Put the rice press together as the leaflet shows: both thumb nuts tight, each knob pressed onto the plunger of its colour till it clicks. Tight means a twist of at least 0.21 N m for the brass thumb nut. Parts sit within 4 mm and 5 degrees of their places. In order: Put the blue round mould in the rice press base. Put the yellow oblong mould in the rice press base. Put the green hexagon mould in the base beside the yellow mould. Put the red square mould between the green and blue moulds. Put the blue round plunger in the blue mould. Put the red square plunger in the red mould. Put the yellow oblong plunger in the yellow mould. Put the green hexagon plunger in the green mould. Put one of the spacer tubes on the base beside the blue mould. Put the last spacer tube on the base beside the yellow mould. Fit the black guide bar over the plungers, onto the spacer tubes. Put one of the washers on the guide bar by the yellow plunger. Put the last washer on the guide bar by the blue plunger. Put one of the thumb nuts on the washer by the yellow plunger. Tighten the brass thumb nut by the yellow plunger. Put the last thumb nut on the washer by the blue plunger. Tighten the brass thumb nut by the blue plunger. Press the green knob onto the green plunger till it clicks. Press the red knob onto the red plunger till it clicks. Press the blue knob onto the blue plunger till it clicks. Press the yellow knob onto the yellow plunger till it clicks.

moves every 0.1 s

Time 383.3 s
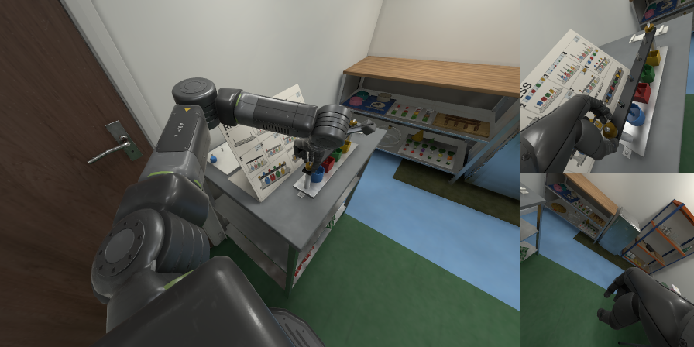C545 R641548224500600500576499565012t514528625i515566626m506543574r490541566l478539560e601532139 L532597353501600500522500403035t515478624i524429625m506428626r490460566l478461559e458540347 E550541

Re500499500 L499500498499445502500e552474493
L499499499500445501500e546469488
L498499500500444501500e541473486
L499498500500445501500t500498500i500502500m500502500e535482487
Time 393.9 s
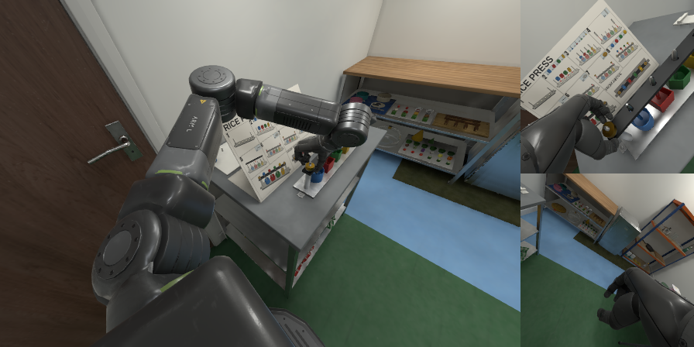C545 R641549224500600500576499565012t514528625i515566626m506543574r490541566l478539560e601532139 L532598353501600500560500420035t515478625i524428625m506428625r490460566l478461559e469534346 E550541

L499498499499448501500e538476487
L499498499500457501500t500494500i500505500m500504500e529487490
L499498500500475500500
L498499500500491500500t500495500i500505500m500504500
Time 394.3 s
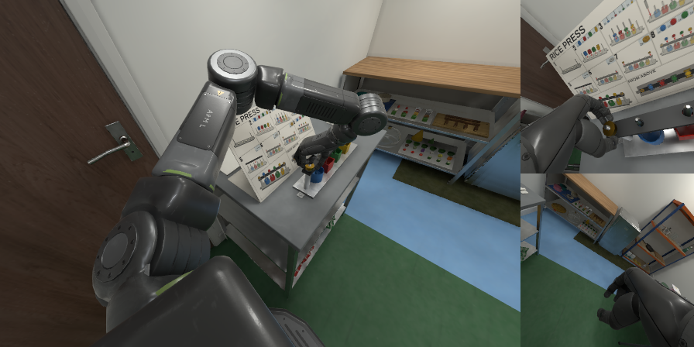C544 R641549224500600501576499565012t514528625i515566626m506543574r490541566l478539560e601532139 L532598353500600500591500459027t515473625i524433625m506431625r490460566l478461559e480528342 E550541

L498501500499497500500t500497499i499501500m500501500
L499500500500498500500t500490497i499504499m500504499r500500498l500500499
L499499500500498500500t501488496i499505498m500505498r500500497l501500497
L499499499500508500500t501491497m500504498r500500497
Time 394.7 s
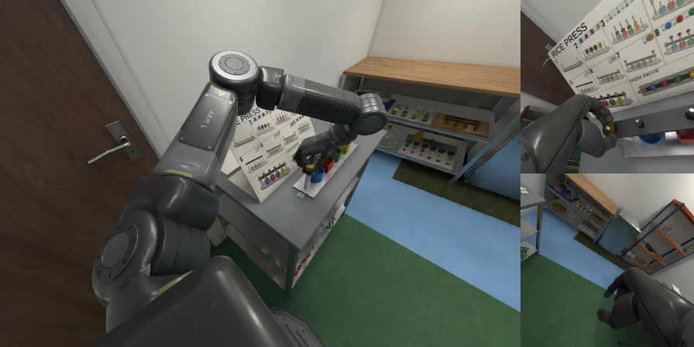C545 R641549224500600501576500565012t514528625i515566626m506543574r490541566l478539560e601532139 L532598353500600500592500461022t515471624i524434625m506433625r490460563l479461557e481529342 E550541

L499499500500528500500t501489497i499505499m500506498r500500497l501499497e488494501
L499498500500544500500t501486496i499507498m500507497r500500497
L498498500500551500500t501483495i499509498m500508497r500500497l500500498e469492503
L498499500500551500500t501481494i499509497m500509497r500500497l500500498
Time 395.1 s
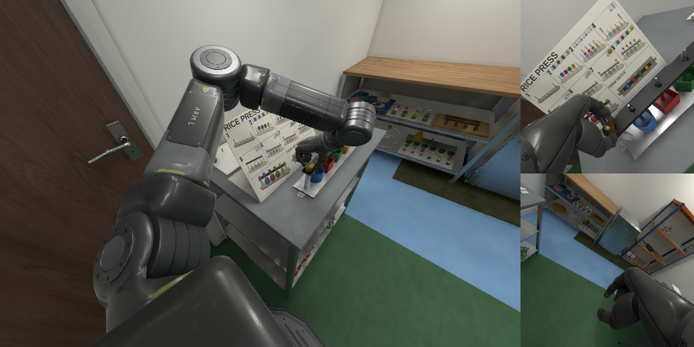C545 R641549224500600501576500565012t514528625i515566626m506543574r490541566l478539560e601532139 L532598353500600500552500414021t516470623i524435625m506434624r490460560l479460554e473526343 E550541

L499499500500550500500t501480493i499509497l500500498
L499499501500551499500t500478493i498511497m499511497r500499498l500499498
L499498501500551499500t500480494i499509498m499510497l500499498
L499498501500551500500t500481494i499508498m500508497r499499498
